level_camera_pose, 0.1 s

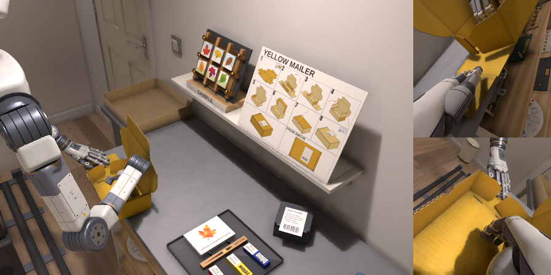R -317 1050 1109, 0 100 0, -59 0 81, 81, tips 15 -1 124, 21 95 126, 4 95 125, -13 95 121, -28 95 107. L -537 1109 1318, 19 98 -2, -97 19 15, 30, tips 55 -104 74, 27 -143 98, 5 -154 101, -18 -144 99, -40 -123 85. Base. Camera 1899, 0 58 81, 100 1 0
R421763527500600500441500581081t500500500i500500500m500500500r500500500l500500500 L366777579519598498403519515030t500500500i500500500m500500500r500500500l500500500 B500500500

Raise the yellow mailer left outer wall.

R418766525500600500448500586080m500501500l500501500 L364780579514599498402514515014t501500500i500503504m498517516r500503503l500499499
